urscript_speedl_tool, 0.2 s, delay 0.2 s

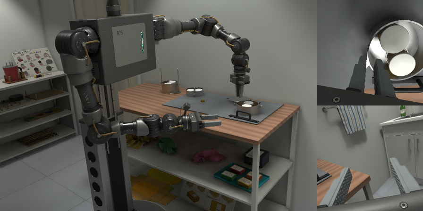R 224 506 1264, 100 0 2, 2 0 -100, 64. L 433 534 1701, 0 100 0, 50 0 -87, 14. Base. Camera 1438, -2 32 95, 100 7 0

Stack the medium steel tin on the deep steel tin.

speedl(in_tool([0.000, 0.000, 0.000, 0.00, 0.00, 0.00]), a=5) # right
rq_move(107) # right
speedl(in_tool([0.021, 0.165, 0.015, 0.00, 0.01, -0.04]), a=5) # left
rq_move(223) # left
set_base([0.000, 0.000, 0.00])
